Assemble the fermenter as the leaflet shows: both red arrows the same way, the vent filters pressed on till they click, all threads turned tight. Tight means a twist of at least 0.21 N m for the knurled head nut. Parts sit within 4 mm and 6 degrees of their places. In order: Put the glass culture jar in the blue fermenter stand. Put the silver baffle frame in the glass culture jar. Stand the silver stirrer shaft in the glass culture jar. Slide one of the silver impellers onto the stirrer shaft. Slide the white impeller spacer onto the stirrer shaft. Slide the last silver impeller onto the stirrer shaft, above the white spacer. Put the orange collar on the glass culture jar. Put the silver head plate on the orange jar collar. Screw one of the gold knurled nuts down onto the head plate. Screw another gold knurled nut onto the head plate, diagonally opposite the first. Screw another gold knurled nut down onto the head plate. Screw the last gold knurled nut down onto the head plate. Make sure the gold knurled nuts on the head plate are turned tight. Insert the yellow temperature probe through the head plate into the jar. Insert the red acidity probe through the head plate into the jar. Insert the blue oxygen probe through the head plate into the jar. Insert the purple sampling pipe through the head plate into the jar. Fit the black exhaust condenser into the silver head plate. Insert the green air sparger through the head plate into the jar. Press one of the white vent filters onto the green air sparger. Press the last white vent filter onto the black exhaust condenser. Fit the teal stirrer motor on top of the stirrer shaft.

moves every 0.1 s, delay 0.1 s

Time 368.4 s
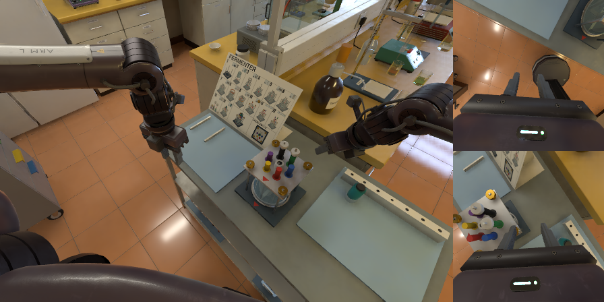C551 R580627350489590543597500524052e618546254 L462623340500600500588500452037e399533306

R554522486493500498500
R553524486493500498503
R550528487493501498500
R544532488494501498500
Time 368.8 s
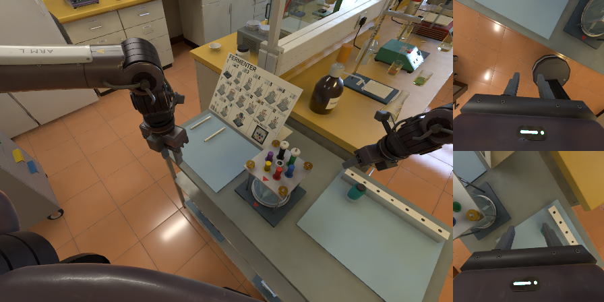C551 R604638344492594532597500524059e621548251 L462623340500600500588500452037e399533306

R530535492496500498500e493513512
R517536495e493513513
R506529498
R501519498
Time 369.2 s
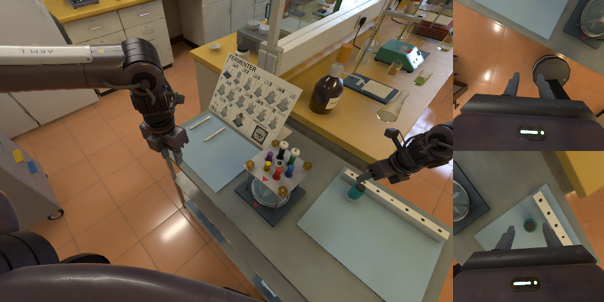C551 R619654340494596526597500524059e619554254 L461623340500600500588500452037e399533306

R499508499500500500500
hold
hold
hold
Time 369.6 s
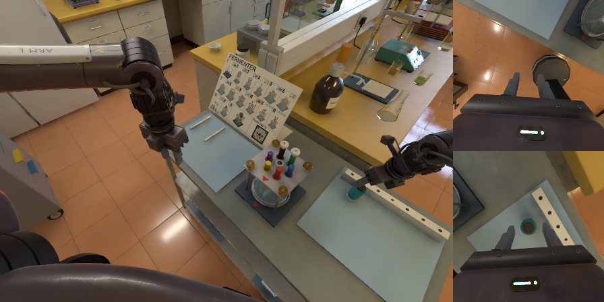C551 R619659340494597525597500524059e618556256 L462623340500600500588500452037e399533305

hold
hold
R499499498
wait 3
R499508499
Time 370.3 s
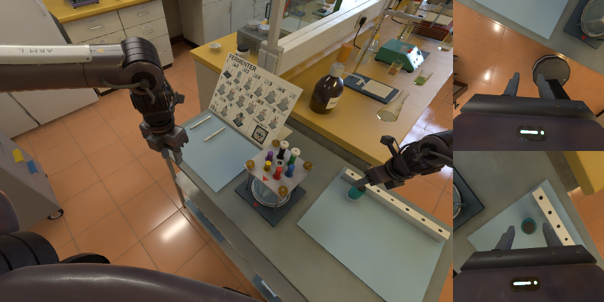C551 R619659340494597525597500524059e618556255 L462623340500600500588500452037e399533306

R499518499
R499523499500500499500
R500523499
R500519499500500500500
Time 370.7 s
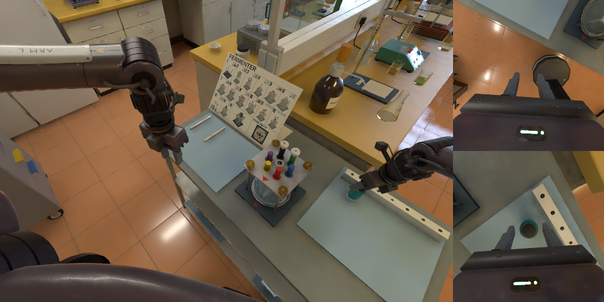C551 R619666340494597525597500524059e617560257 L462623340500600500588500452037e399533306

R499514499
R499507499
hold
hold
